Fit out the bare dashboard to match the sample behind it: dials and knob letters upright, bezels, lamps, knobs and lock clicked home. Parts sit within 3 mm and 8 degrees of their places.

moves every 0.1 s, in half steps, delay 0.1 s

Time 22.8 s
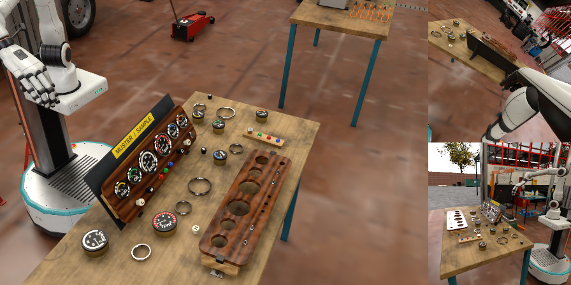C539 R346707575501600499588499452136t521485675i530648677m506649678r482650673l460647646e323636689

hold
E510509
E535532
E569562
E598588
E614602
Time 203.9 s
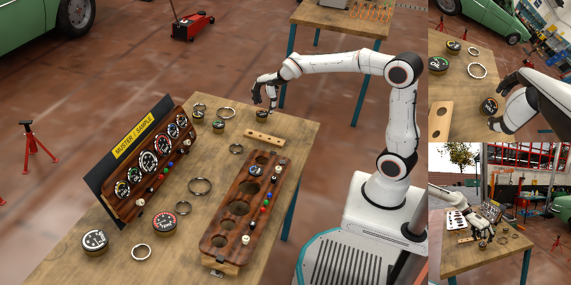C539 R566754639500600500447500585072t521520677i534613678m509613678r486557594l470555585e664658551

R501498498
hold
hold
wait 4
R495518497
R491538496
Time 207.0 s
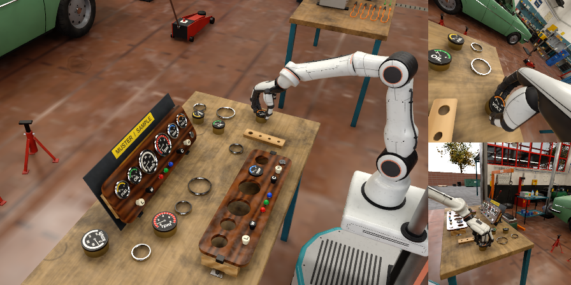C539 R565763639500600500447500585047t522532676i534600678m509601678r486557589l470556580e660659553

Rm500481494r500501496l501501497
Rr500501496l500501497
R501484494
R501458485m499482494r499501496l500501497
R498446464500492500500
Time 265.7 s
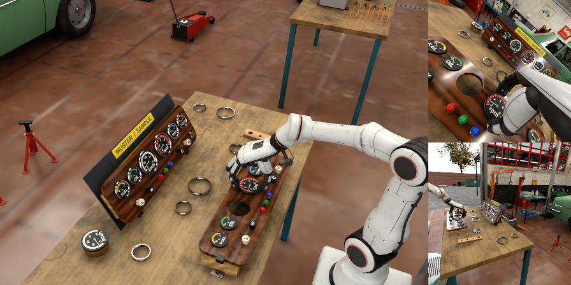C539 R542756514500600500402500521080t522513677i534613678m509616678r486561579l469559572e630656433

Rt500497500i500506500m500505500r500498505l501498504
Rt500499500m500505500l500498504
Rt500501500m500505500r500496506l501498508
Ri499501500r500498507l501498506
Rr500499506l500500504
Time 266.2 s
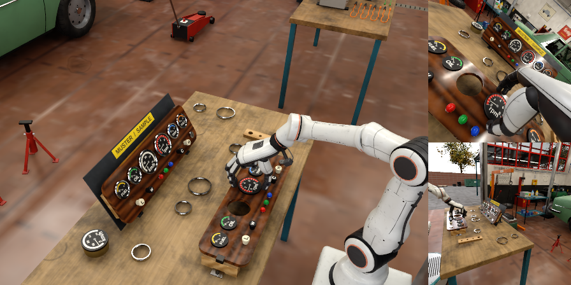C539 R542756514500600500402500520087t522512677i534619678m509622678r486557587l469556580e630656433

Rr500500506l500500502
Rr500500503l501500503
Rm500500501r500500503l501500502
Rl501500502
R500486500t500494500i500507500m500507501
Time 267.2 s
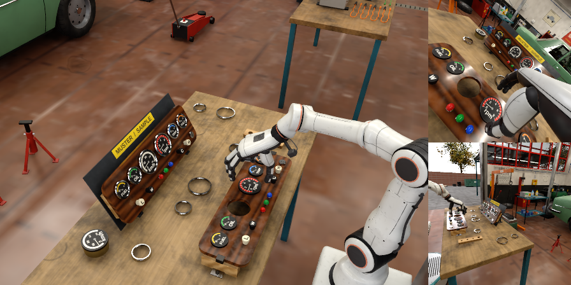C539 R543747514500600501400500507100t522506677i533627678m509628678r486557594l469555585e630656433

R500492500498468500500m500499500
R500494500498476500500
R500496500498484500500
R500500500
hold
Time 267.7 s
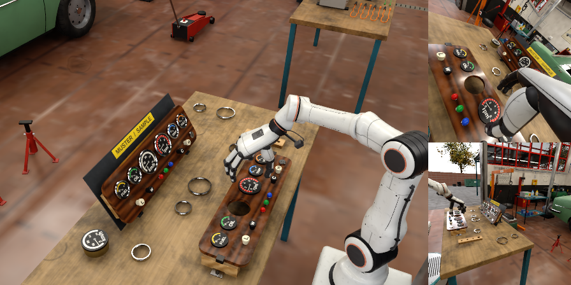C539 R542745514499600500401499487100t522506677i533627678m509627678r486557594l469555585e626655439

hold
B500501500
B500509500
B500522500
B500531500
B500528500
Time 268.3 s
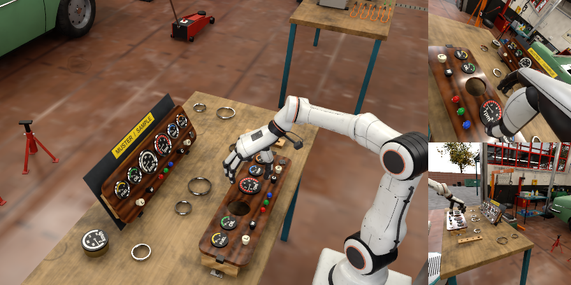C539 R540746509499600499401499487100t522506677i533627678m509627678r486557594l469555585e623655431

B500515500
hold
hold
hold
hold
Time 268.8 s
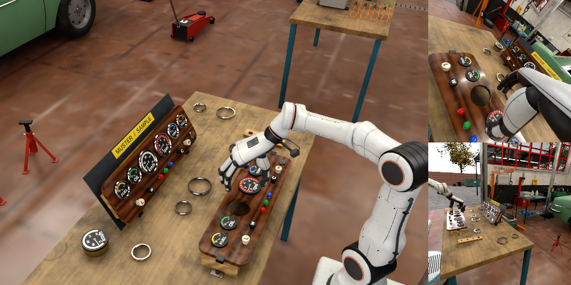C539 R538746504499600500401499487100t522506677i533627678m509627678r486557594l469555585e621655428

R479500482
R454502464
R434502448
R422502438
R414502432
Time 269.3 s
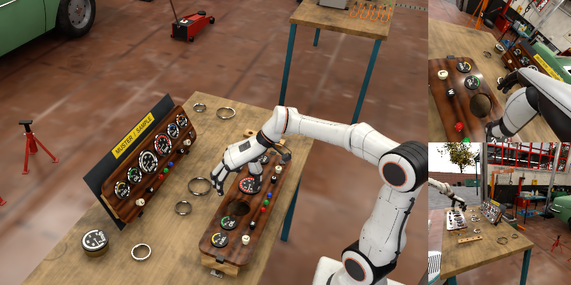C539 R527746495500600499401500487100t522506677i533627678m509627678r486557594l469555585e621655428

R412502431
R414502432
R416502434
R414502432501500504500
R416502434
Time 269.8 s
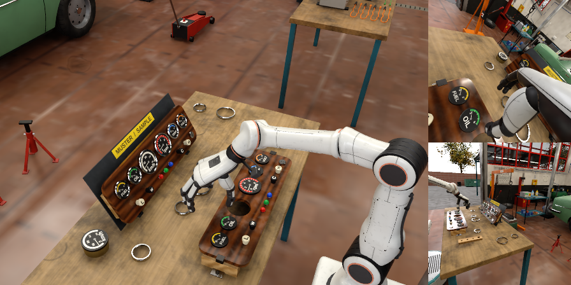C539 R503747476501600500401501487100t522506677i533627678m509627678r486557594l469555585e616656430

R414502432
R414502432
R414502432
R414502432
R414502434
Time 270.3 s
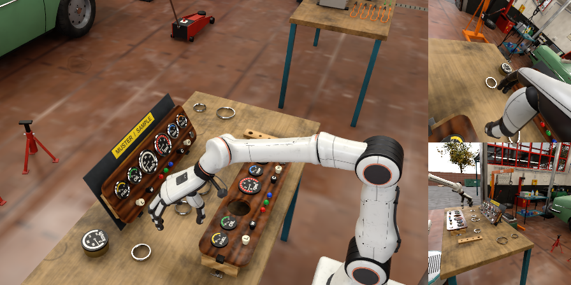C539 R479748458501600500401501487100t522506677i533627678m509627678r486557594l469555585e603658433

R411502437
R407502448
R402504460
R398506479
R395508498
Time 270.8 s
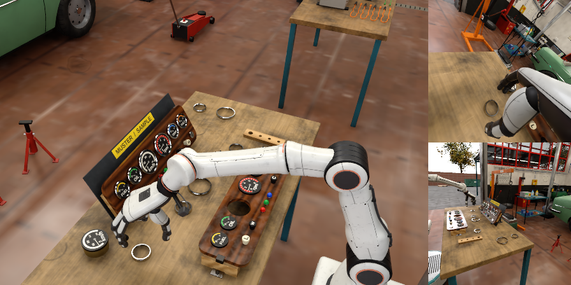C539 R454750443502600500401502487100t522506677i533627678m509627678r486557594l469555585e582666434

R396510521
R399510534
R411508542
R420506544
R432504541
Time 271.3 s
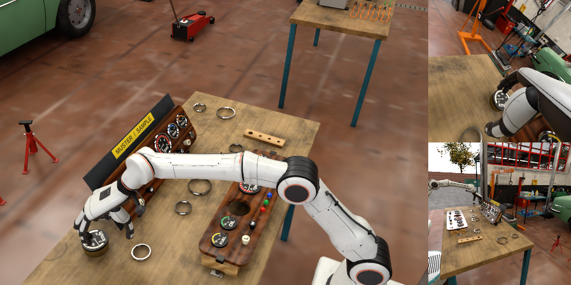C539 R426752450502600500401502487100t522506677i533627678m509627678r486557594l469555585e557686440

R444504534
R464502523
hold
hold
hold
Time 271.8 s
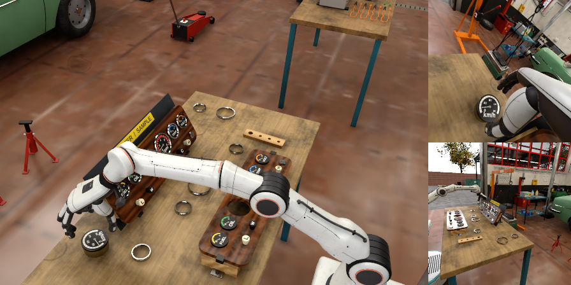C539 R416754456500600500401500487100t522506677i533627678m509627678r486557594l469555585e549697443

hold
hold
hold
R503498503
hold
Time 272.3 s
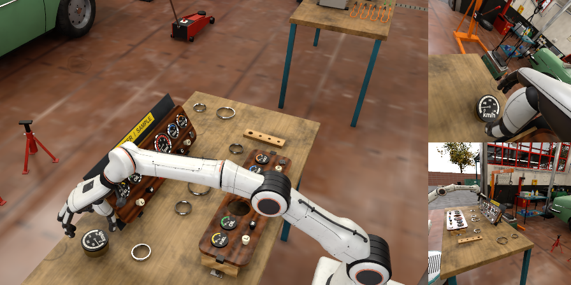C539 R416753456500600500401500487100t522506677i533627678m509627678r486557594l469555585e549697443

hold
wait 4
R505516488
R509534479
R508542482
R505536495
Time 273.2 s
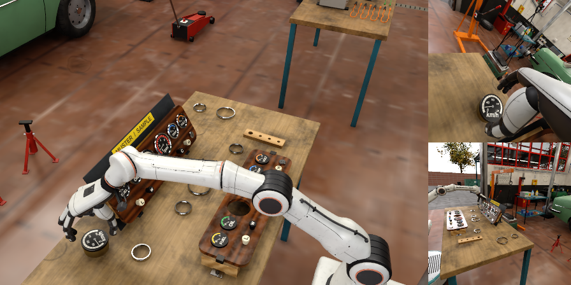C539 R417759453500600500401500487100t522506677i533627678m509627678r486557594l469555585e550694442

R502522500
R502504501
hold
hold
hold
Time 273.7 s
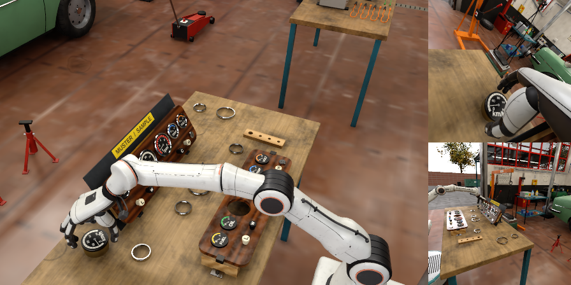C539 R417763453500600500401500487100t522506677i533627678m509627678r486557594l469555585e550694442

Rt500505500i500495500m500495500
hold
Rt500505500i500495500m500495500
Rt499505500i500495500m500495500
Rt499505500i500495500m500495500
Ri500495500m500495500
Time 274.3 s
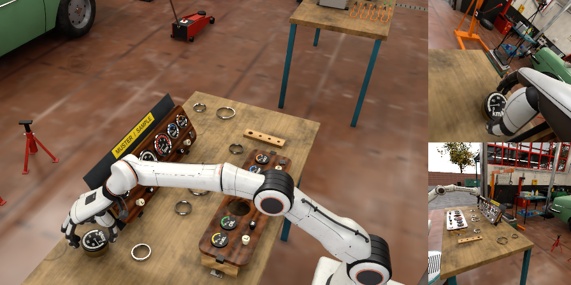C539 R417763453500600500401500487085t521513677i533619678m509619678r486557594l469555585e550694442

Rt500504500i500495500m500495500
Rt500499500i500495500m500495500
Rt500499500i500495500m500500501
Rt500506500i500498500m500498500
Rt501522498i500493499m500492498r500501497l501501497
Rt502535495i499486498m500484496r500500496l501501496
Rt503538494i499483498m500483496r500500496
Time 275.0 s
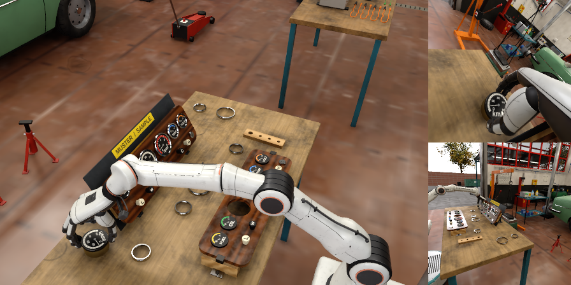C539 R417763453500600500401500487077t521516676i534614678m509615678r486557592l470556583e550694442

Rt503539494i498481498m499480496r500500496l501501496
Ri498480498r500500496
Rt503538493r500501496l501501497
Rr500501496l500501497
R506484501
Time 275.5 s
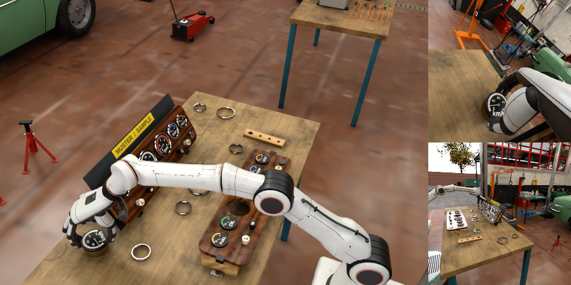C539 R417763453500600500401500487075t521517677i534613678m508614678r486557586l470557578e550694442

R514458499r500501496l500501497
R533442498500504502500
R556446495500514502500t502538493r499501497l500501497
R576458492500520500500
R591466493501520498500r499502498
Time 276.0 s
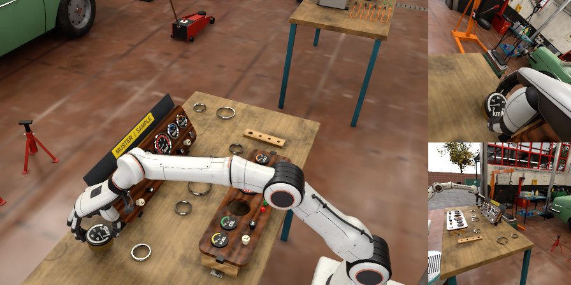C539 R426753452499600500400499494075t521517677i534613678m508614678r486559581l469559573e563679439

R603470500501522498500
R609474507500524498500
R609476517500524498500
R607480528501524496500
R605482535501524496500
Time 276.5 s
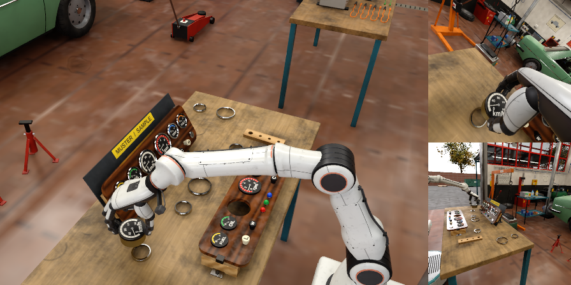C539 R454747454498600499401498516075t521517677i534613678m508614678r485560580l469559573e590662433

R604486541501526496500
R603486545501524496500
R602486548501524496500
R599488546501524496500
R599488546501524496500
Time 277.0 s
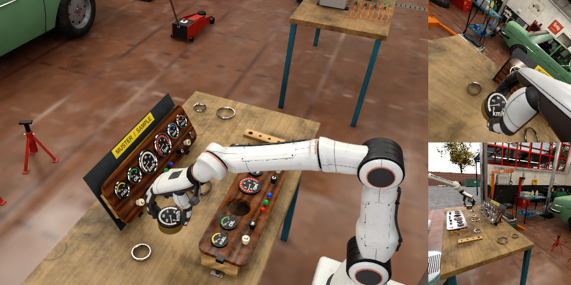C539 R482744466498600500408498539075t521517677i534613678m508614678r485560580l469559573e614656429

R599486546501524496500
R601486546501524496500
R599488546501524496500
R602488548501524496500
R602488548501524496500
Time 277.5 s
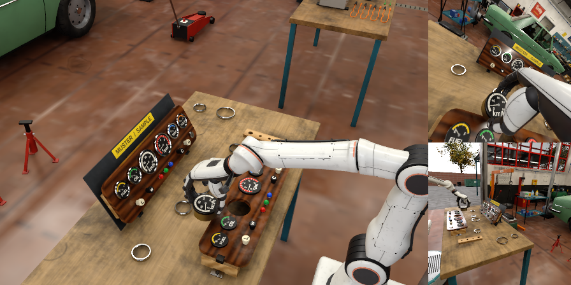C539 R509742478498600500420499559075t521517677i534613678m508614678r485560580l469559573e634656421

R599492546501526496500
R593498544501526496500
R565516532501518496500
R533532517
R512526507
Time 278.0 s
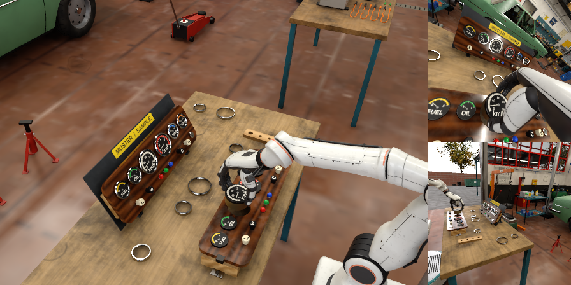C539 R531744489498600499433499574075t521517677i534613678m508614678r485560580l469559573e643659413

R502506501501500498500
R500496500
hold
hold
hold
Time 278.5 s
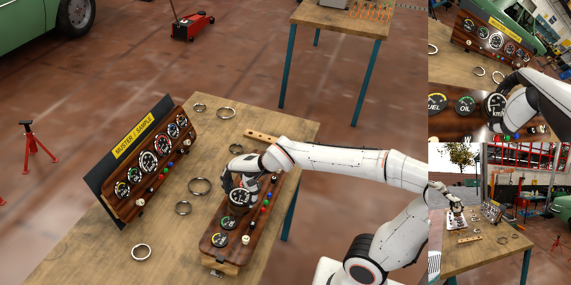C539 R532746489500600500433500574075t521517677i534613678m508614678r485560580l469559573e643659413

hold
hold
hold
hold
hold
R500498500
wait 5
R500508500500498500500
R500518500500496500500
R502522500t502538493i498480497m501481496r500501499
R502516500
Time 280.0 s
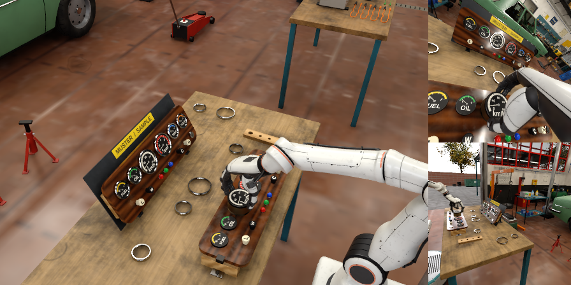C539 R532749489500600500432500573075t521517677i534613678m508614678r485560580l469559573e641658414

R500508500
hold
hold
hold
hold
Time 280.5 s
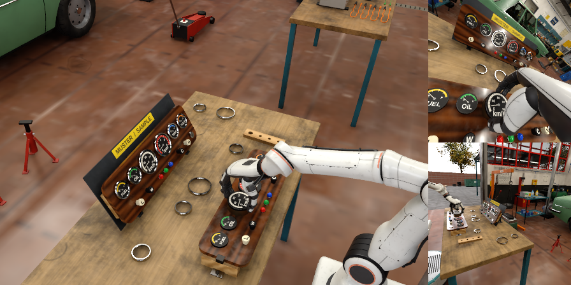C539 R532751489500600500432500573075t520517677i534613678m509615678r486561580l469559572e641658414

R502506500
R502516500
R502522500t505538493
R500518500
R500510500
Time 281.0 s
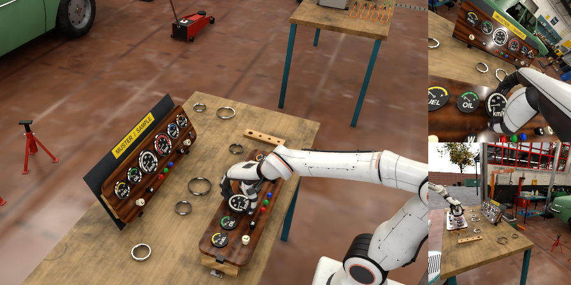C539 R532755489500600500432500573075t520517677i534613678m509615678r486561580l469559572e640658415

hold
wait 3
R501498498t502520498i499490499m500490498
Rt500499500i500499500m500499500
Ri500501500m500501500
Rt500498500i500501500m500501500
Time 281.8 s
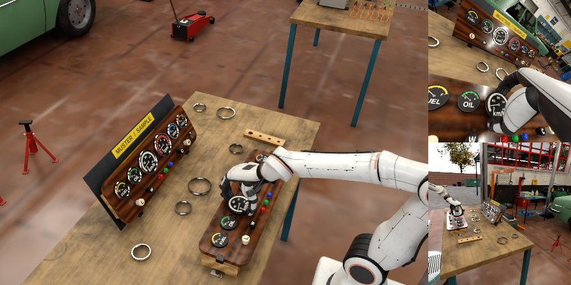C539 R532756489500600500432500573079t521515677i534614678m509616678r486561580l469559572e640658415

Rt500499500i500502500m500502500
Rt500497500i500503500m500503500
Rt500496500i500505500m500505500r500500504l501498504
Rt501498500m500503500r500498505l500498504
Rm500501500r500497510l501498508
R500500502l501498506
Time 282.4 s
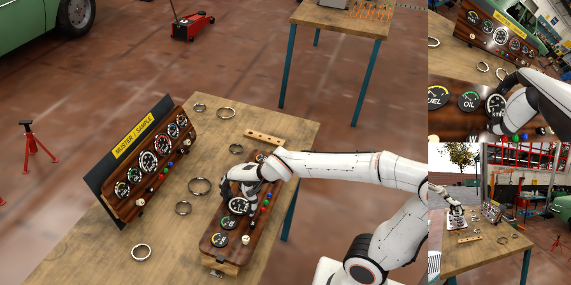C539 R532756489500600500432500573087t521512677i534619678m509621678r486559584l469557576e640658415

Rt500501500r500500505l500500504
Rr500500503l500500502
Rr500500503l500500503
hold
Rr500499502
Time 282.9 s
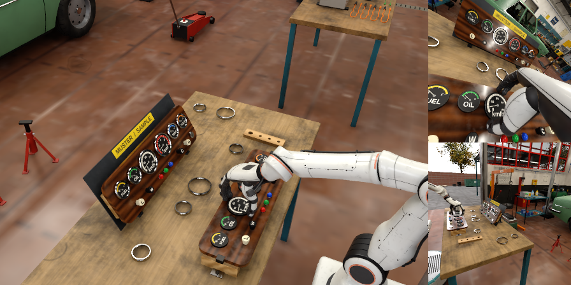C539 R532756489500600500432500573086t521513677i534620678m509621678r486558593l469556584e640658415

R500486500
R500460500
R500442500
R500444500
R500460500
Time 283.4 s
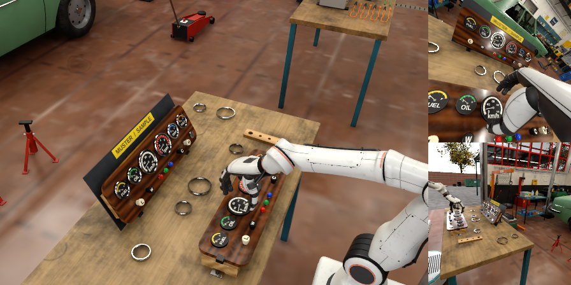C539 R532746489499600500432499573086t521513677i534620678m509621678r486557594l469556584e643659413

hold
R500498502
hold
hold
Rt500499500i499502500m499498499
Rt500493501i497509501m498483494
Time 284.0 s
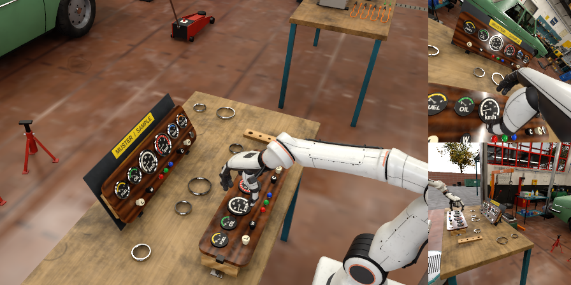C539 R532743489500600500432500573086t521513677i534620678m509620678r486557594l469556584e643659413

Rt500483501i493515501m498458473
Rt500477499i492522499m499450448
Rt500479498i491519497m501461443
Rm501483461
hold
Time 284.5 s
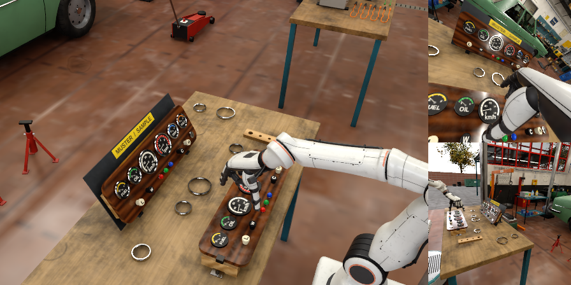C539 R532743489500600500432500573098t521485675i522648677m508562615r486557594l469556584e643659413

Rm501499492
Rm501501494
R486500493500494500500t500510502i499495502
R461500483500486500500t500516502i499489502
R434502475500478500500t500515501i500490501
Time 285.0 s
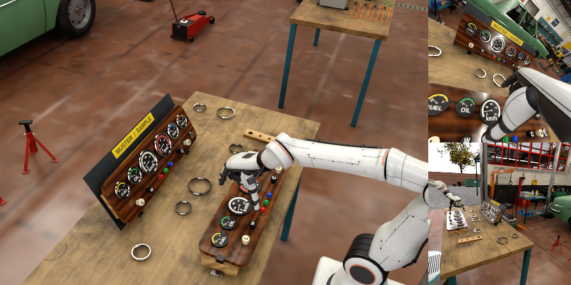C539 R528744487500600500428500569088t521493677i521642678m509562606r486557594l469556584e641658415

R414504465500472500500t500510499i500489500
R402504460498468500500t500509500i500489500
R400504458499468502500t500512500i500488500
R400508458499468504500t500513500i500488500
R400512458499466504500t500510500i500488500
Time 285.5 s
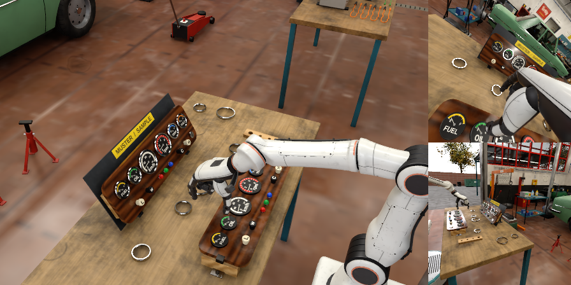C539 R502745476501600501411501546059t521512677i521623678m509562606r486557594l469556584e625655425

R402516458499466502500t500508499i500488497
R404520459497468505500t500508494i500488490
R402526460497466505500t500510487i501488482
R404530461497466505500t500508485i502489482
R406534461497468505500t500503491i502490489
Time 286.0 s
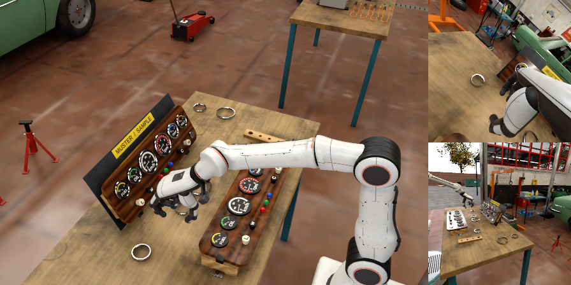C539 R475752465502600500401502515033t522528665i523602660m509562606r486557594l469556584e601658433

R406538461499468504500t502505490i502490496
R409540462499468504500t502510493i501490500
R409540462497468505500t502512494i501489500
R420534468497472505500t501509498i501495500
R438524474497478505500t501506500i501496500
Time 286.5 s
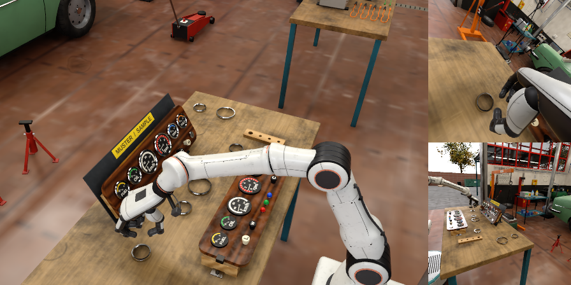C539 R450763454502600501401502484014t524540655i525587657m509562605r486557594l469556584e576669439

R463514484497486505500t500506500i500498500
Rt500498500i500497499l501500500
R500498500499500504500t500505497i501491496m500500497r500501497l501500498
R502496501t500502500i500500499m499500500r500501500l501500501
Rt500502500i500501500r500500501
